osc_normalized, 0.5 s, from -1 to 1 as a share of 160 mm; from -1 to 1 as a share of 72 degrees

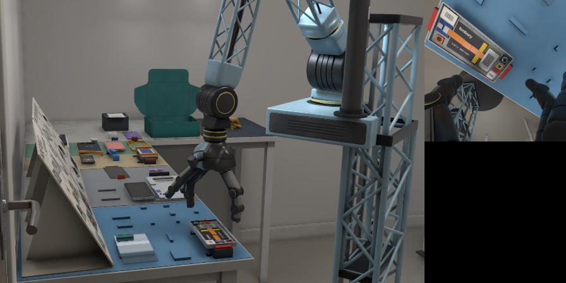R 201 471 872, 1 0 -100, 99 -12 1, 126, tips 0 -77 176, 30 125 157, 0 72 178, -30 125 157. Base. Camera -504 1652 1336, 50 -84 -21, -85 -52 3

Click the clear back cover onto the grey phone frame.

[0.084, 0.239, 0.003, -0.003, -0.003, 0.555, -0.23, 0.000, 0.067, -0.004, 0.000, 0.000, 0.000, 0.000, -0.112, -0.001, 0.000, 0.000, 0.000, 0.000, 0.000, 0.000]
